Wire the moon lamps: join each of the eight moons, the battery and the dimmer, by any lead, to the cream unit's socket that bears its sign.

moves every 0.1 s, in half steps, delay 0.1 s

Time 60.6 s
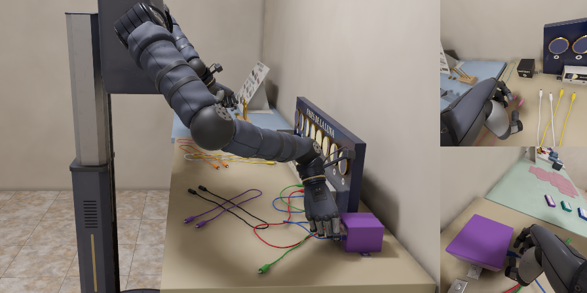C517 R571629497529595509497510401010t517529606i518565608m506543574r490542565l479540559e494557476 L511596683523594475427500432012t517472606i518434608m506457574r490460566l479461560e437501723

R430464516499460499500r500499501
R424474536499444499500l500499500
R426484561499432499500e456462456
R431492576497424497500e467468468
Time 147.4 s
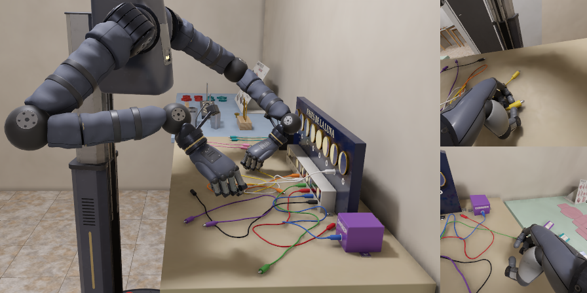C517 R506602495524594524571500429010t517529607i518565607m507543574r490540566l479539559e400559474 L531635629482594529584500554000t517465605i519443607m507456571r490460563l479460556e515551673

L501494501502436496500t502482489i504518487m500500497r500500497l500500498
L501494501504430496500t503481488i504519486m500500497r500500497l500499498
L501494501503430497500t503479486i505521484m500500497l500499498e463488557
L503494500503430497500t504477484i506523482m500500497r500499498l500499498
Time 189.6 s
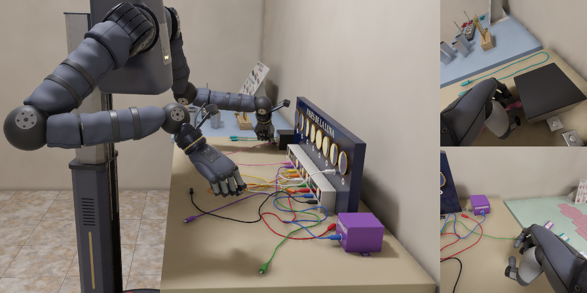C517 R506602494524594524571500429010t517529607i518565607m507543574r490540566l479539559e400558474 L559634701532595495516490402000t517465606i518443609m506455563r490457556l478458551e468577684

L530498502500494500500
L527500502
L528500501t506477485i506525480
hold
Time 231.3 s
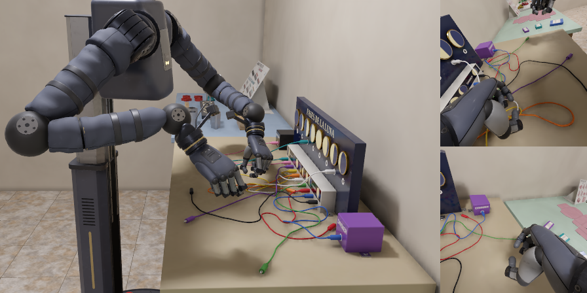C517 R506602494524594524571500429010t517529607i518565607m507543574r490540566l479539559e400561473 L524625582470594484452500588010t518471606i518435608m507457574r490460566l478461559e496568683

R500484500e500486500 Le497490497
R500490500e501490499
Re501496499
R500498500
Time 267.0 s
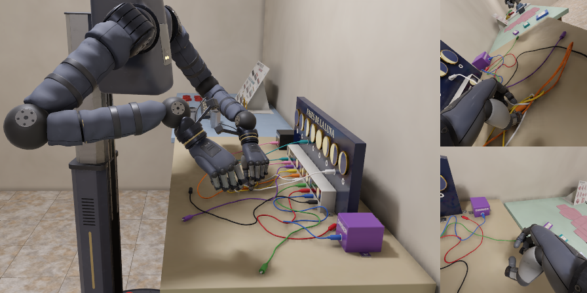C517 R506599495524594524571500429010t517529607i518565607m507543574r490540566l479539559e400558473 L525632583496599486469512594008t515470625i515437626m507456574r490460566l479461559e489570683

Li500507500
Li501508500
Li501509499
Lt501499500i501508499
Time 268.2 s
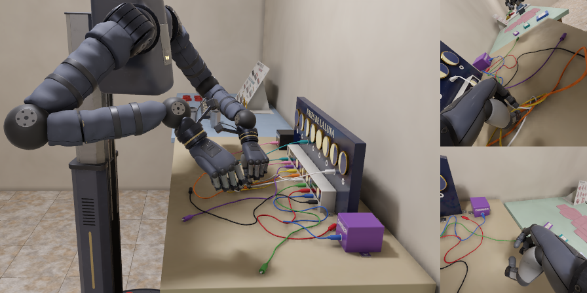C517 R506599494524594524571500429010t517529607i518565607m507543574r490540566l479539559e400558473 L525631582496599486469512594000t514466624i517448625m507456569r490459561l479460555e489570683

hold
L500500500500500500500l500500501
hold
hold
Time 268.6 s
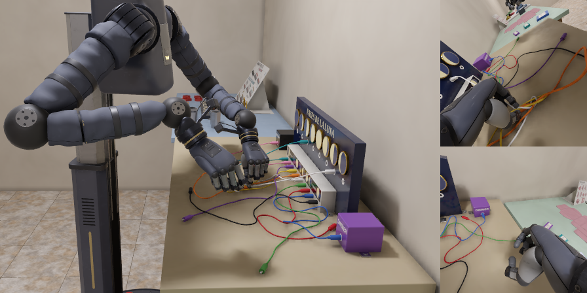C517 R506599494524594524571500429010t517529607i518565607m507543574r490540566l479539559e400558473 L526631582496599486469513594000t514466624i517449625m507456569r490459561l479460555e489570683

Lt501494499i501507498
L500500500t501495499
Lt501494499
Li501508497
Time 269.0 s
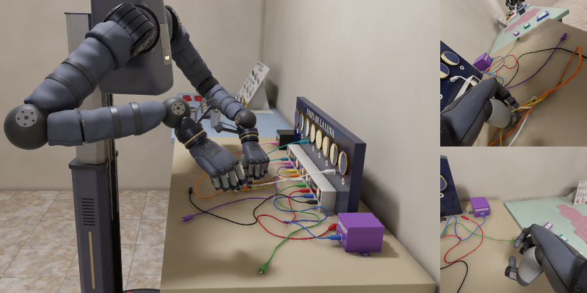C517 R506599494524594524571500429010t517529607i518565607m507543574r490540566l479539559e400558473 L526631582496599486469512594000t514467624i517449625m507456569r490459561l479460556e489570683

Lt501493498
hold
L497502503t501495498i500505498m500500501r500500501
L494504503t501499500i499496500m500500503r500500502l500500501
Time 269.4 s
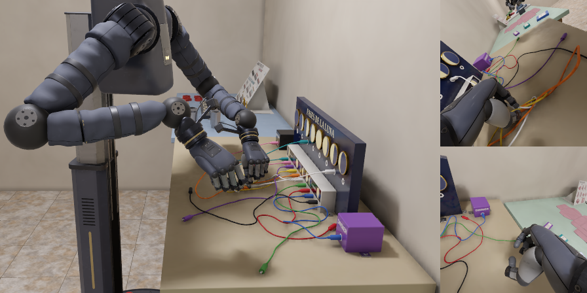C517 R506599494524594524571500429010t517529607i518565607m507543574r490540566l479539559e400558473 L526631582496599486469512594000t514466624i517449625m507456569r490459561l479460556e489570683

L494506503t501503500i499489500m500500505r500501504l501501503
L496504501501500501500t501504501i499488500
Lt501504501i499490500l500501502
Li499494500r500500501
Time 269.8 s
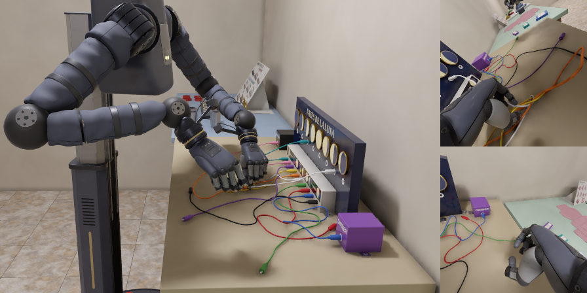C517 R506599494524594524571500429010t517529607i518565607m507543574r490540566l479539559e400558473 L525632583496599486469512594007t515469624i516438625m507456574r490460565l479461559e489570683

Lt500501500i499499500l500500501
L500500500i500501500
hold
L499500501
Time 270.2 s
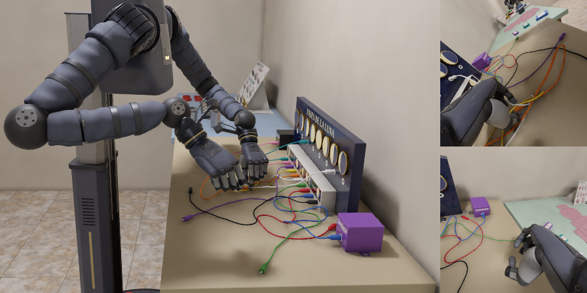C517 R506599494524594524571500429010t517529607i518565607m507543574r490540566l479539559e400558473 L525632582496599486469512594009t515470625i515436625m507456574r490460566l479461560e489570683

hold
L497500500
L497504500
L499508501
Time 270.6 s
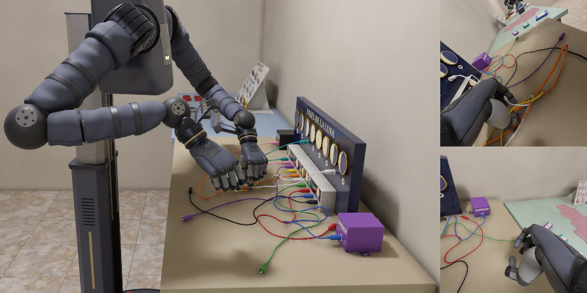C517 R506599494524594524571500429010t517529607i518565607m507543574r490540566l479539559e400558473 L524632583496599486469512594009t515470625i515436625m507456574r490460566l479461560e488570683

L500510500
L500510500
L500510500
L500512500
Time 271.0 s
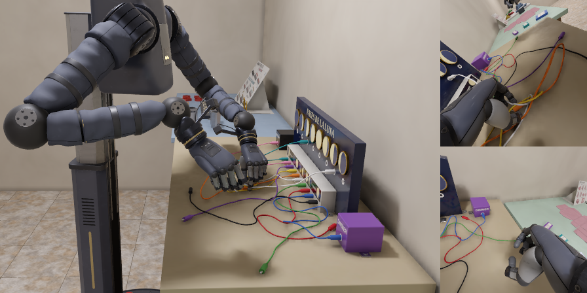C517 R506599495524594524571500429010t517529607i518565607m507543574r490540566l479539559e400558473 L524633583496599486469512594009t515470624i515436625m507456574r490460566l479461560e488570683

hold
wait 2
L499510499506500503500
L499508496511500503500
L499508496514500503500
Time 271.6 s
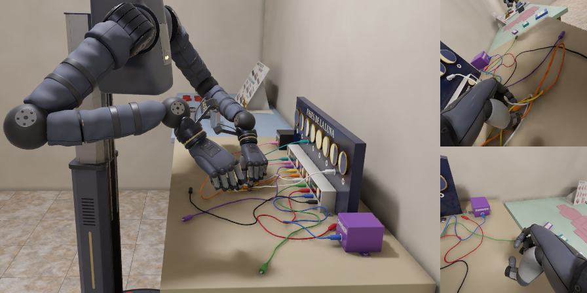C517 R506599495524594524571500429010t517529607i518565607m507543574r490540566l479539559e400558473 L524633583495599488469510594008t515470624i515436625m507456574r490460566l479461560e489570682

L500508497513500505500
L500506497508500503500
hold
hold
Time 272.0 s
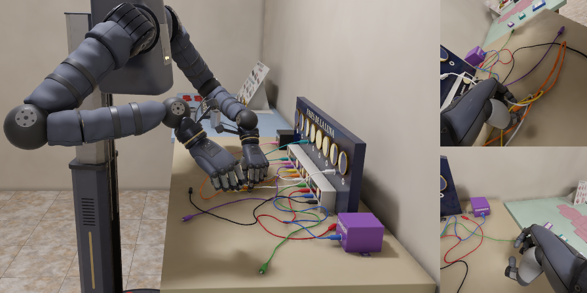C517 R506599494524594524571500429010t517529607i518565607m507543574r490540566l479539559e400558473 L524633582492600497469500595009t515471624i515436625m507456574r490460566l479461560e491571679

hold
Lt500495500i500505500
hold
Lt500494500i500505500
Lt501493499i501505500
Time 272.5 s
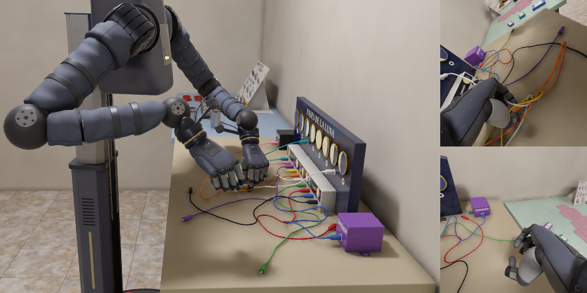C517 R506599494524594524571500429010t517529607i518565607m507543574r490540566l479539559e400558473 L524633582492600497468500595007t514470625i515439626m507456574r490460566l479461560e491571679

Lt501492499i501506500
Lt501497499i501507500
L499506501t500496499i500505499
Lt501487497i502511496m500500499r500500499l500500499
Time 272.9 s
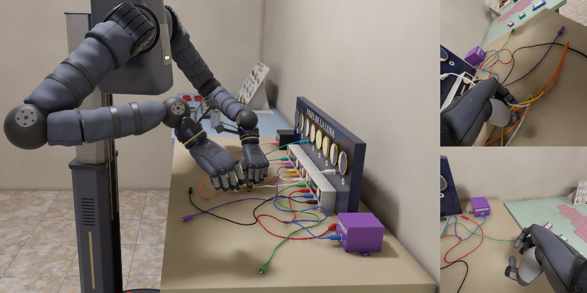C517 R506599495524594524571500429010t517529607i518565607m507543574r490540566l479539559e400558473 L524633582492600497468500595004t515468625i516443627m507456574r490460566l479461560e491571679

Lt502479494i503518493m500500497r500500497l500500497
Lt503473491i504522490l501500497
Li504522490m500500497r500500497
Lm500500497r500500497l501499498
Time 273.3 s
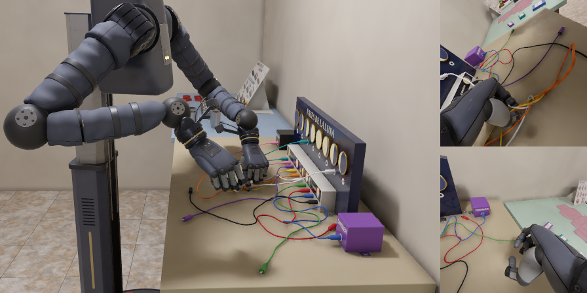C517 R506599494524594524571500429010t517529607i518565607m507543574r490540566l479539559e400558473 L524633582492600497468500595002t514468625i516446626m507456571r490460563l479461557e491571679

Lm500500497l500500498
Lm500500497r500500497l500500498
Lm500500497r500500497l500500498
hold
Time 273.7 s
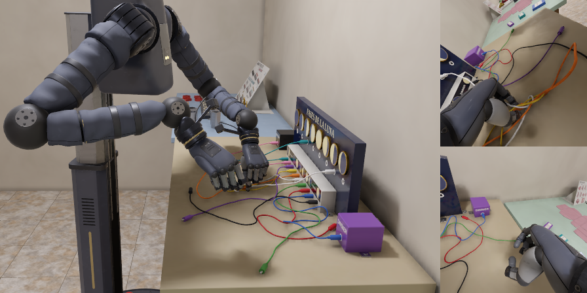C517 R506599495524594524571500429010t517529607i518565607m507543574r490540566l479539559e400558473 L524633582492600497468500595001t514467625i517446626m507456568r491460560l479461555e491571679

Lm500500497r499499498l500499498
hold
hold
Lm500499498r500499499l500499499
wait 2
L501502501r500499499l500499499
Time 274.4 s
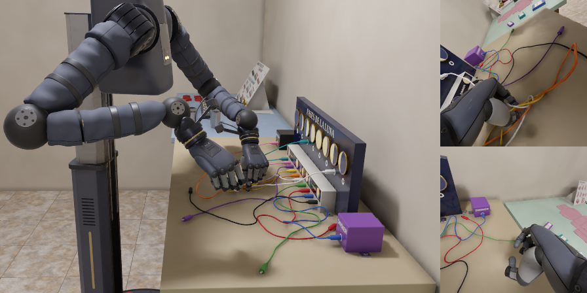C517 R506599495524594524571500429010t517529607i518565607m507543574r490540566l479539559e400558473 L524633582492600497468500595002t514467625i517446626m507455563r490459557l478459552e491571679

L504498502
L511496503
L520496503
L527498502500506500500
L531498501500512500500
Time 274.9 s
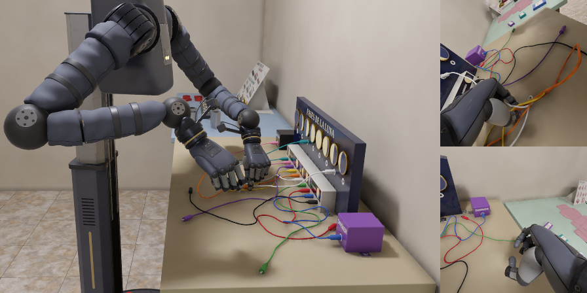C517 R506599494524594524571500429010t517529607i518565607m507543574r490540566l479539559e400558473 L527632583492600497469500595001t514466625i516445626m507455563r490458556l478458551e492570679

L534500501500520500500
L534500501500526500500
L535500500500528500500
L535500500500530500500
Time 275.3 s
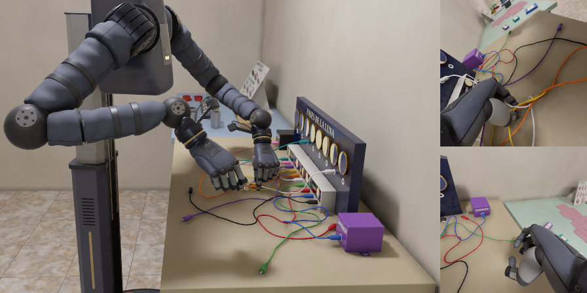C517 R506599494524594524571500429010t517529607i518565607m507543574r490540566l479539559e400558473 L534632583492600499482500598001t514466625i516445626m507455563r490458556l478458551e499567676

L533500497500534500500
L530500497500536500500
L524500496500536500500
L519498496500532500500
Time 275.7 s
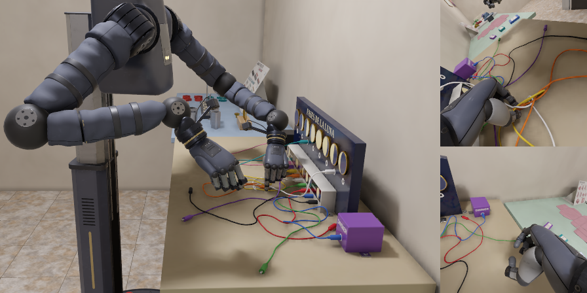C517 R506599494524594524571500429010t517529607i518565607m507543574r490540566l479539559e400558473 L541632583491600501507500600001t514466625i516445626m507455563r490458556l478458551e506565669

L513498496500528500500
L507500499500524500500
hold
L500500500500504500500
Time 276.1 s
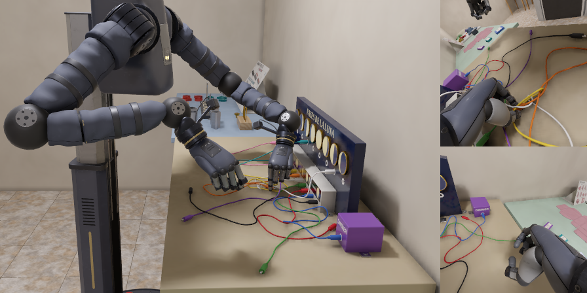C517 R506599494524594524571500429010t517529607i518565607m507543574r490540566l479539559e400558473 L544632582492600502529500596001t514466625i516445626m507455563r490458556l478458551e511564662

hold
hold
hold
L499500496501506499500
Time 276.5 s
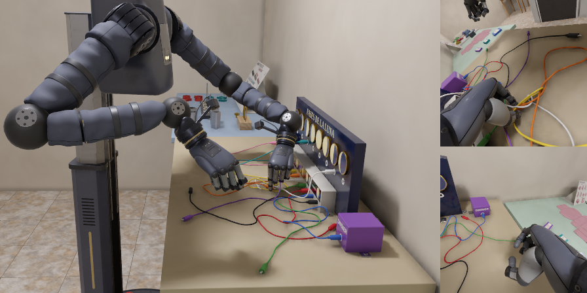C517 R506599494524594524571500429010t517529607i518565607m507543574r490540566l479539559e400558473 L544632582492600502531500595001t514466625i516445626m507455563r490458556l478458551e511564662

L497498491500516500500
L495498489500524500500
L492498488500528500500
L488496487500532500500
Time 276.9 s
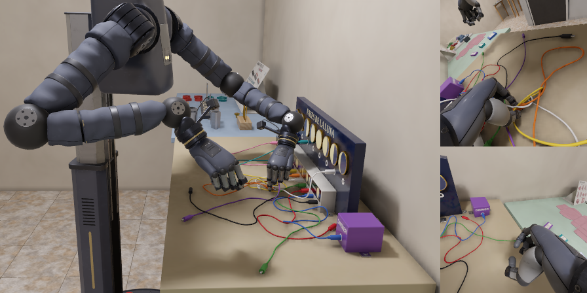C517 R506599495524594524571500429010t517529607i518565607m507543574r490540566l479539559e400558473 L543632581492600504541500591001t514466625i516445626m507455563r490458556l478458551e513563658

L488496487500534500500
L488498487500534500500
L485500487500536500500
L482502487500536500500
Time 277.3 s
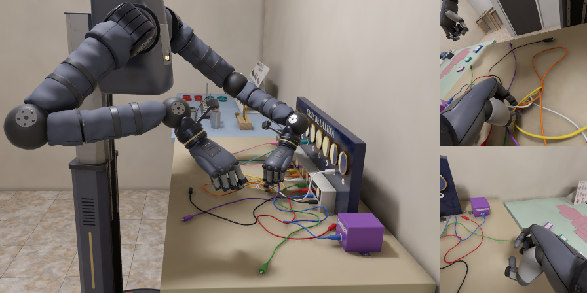C517 R506599494524594524571500429010t517529607i518565607m507543574r490540566l479539559e400558473 L541632578493600505562500578001t514466625i516445626m507455563r490458556l478458551e515562651

L483502488500534500500e512490464
L485502490500532500500
L485502490500530500500
L483504491503528500500
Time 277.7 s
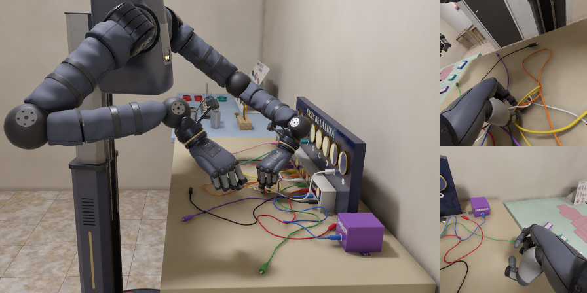C517 R506599494524594524571500429010t517529607i518565607m507543574r490540566l479539559e400557473 L537632575495600506580500559001t514466625i516445626m507455563r490458556l478458551e518561643

L487504493503524500500
L490502493500518500500
L490504495499512501500
L496504498500506500500
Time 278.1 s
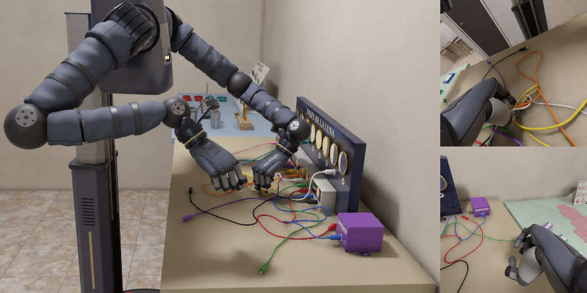C517 R506599494524594524571500429010t517529607i518565607m507543574r490540566l479539559e400557473 L535632573497600508590499544001t514467625i516445626m507455563r490458556l478458551e518560637

hold
hold
hold
hold
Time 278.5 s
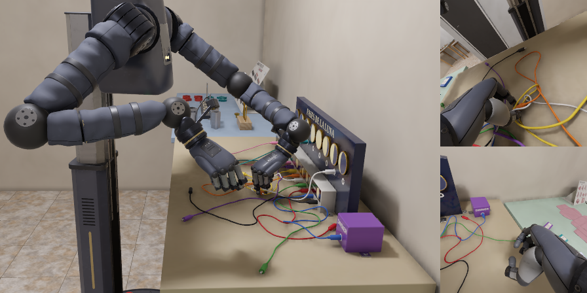C517 R506599495524594524571500429010t517529607i518565607m507543574r490540566l479539559e400557473 L534632573497600508591499541001t514467625i516445626m507455563r490458556l478458551e518560637

L497500500
L497498497
L496498493
L495498489
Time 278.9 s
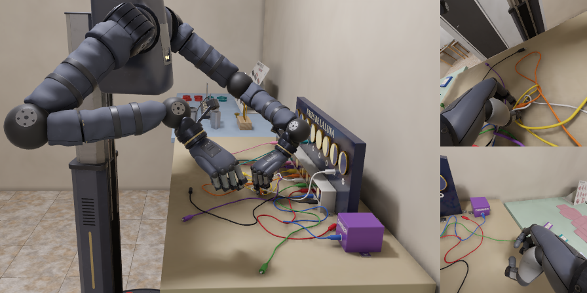C517 R506599494524594524571500429010t517529607i518565607m507543574r490540566l479539559e400557473 L534632573497600508591499541001t514467625i516445626m507455563r490458556l478458551e518560637

L496500490
L497504491
L499506496
hold
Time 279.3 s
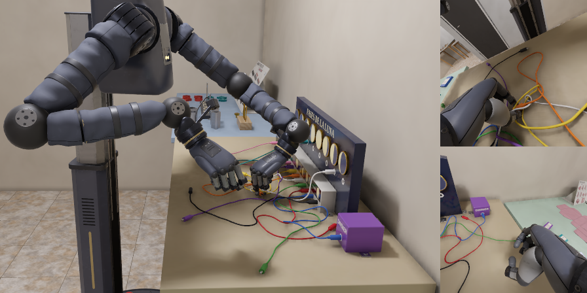C517 R506599494524594524571500429010t517529607i518565607m507543574r490540566l479539559e400557473 L533632571497600508591500541001t514466625i516445626m507455563r490458556l478458551e518560635

L500502500
hold
hold
Lt503477492i503520492m500500501l501501501
Lt502489496i501507496m500501505r500501504l501502503
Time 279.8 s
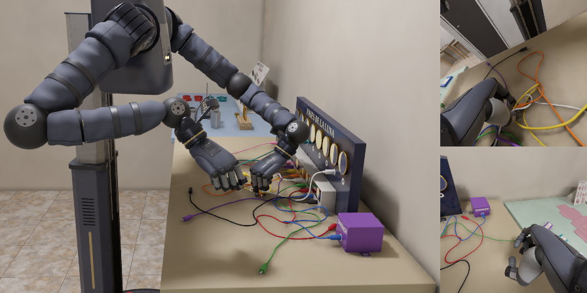C517 R506599494524594524571500429010t517529607i518565607m507543574r490540566l479539559e400557473 L533633571497600508591499541001t514466625i516445626m507455563r490458556l478458551e518560634

Lt501502499i498493499m500501509r500502508l501502506
L500500500t501507499i497488499m500499508l501502507
Lt501509499i498488499l500501505
Lt501507500m499500502r500500502
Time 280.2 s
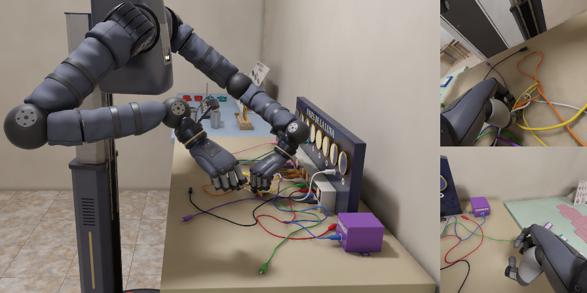C517 R506599494524594524571500429010t517529607i518565607m507543574r490540566l479539559e400557473 L533633571497600508591499541006t514468624i516440625m507456571r490460563l479460557e518560635

Lt500502500i499497500r500500502l500500501
Lm500501501
Li500501500m500501501
Li500501500
